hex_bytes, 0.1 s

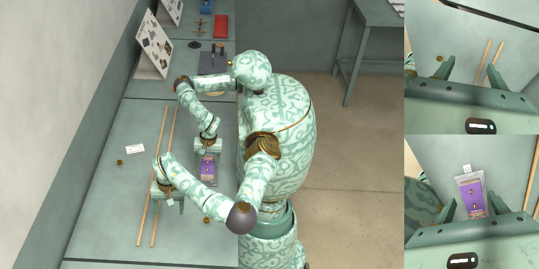R 33 1154 1216, -1 100 0, -100 -1 6, 73. L -103 1090 912, 0 100 0, -100 0 6, 73. Base. Camera 1251, 1 64 77, 100 -1 0

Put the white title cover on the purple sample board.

8008008008008008005538008008008008008005537F17F1825
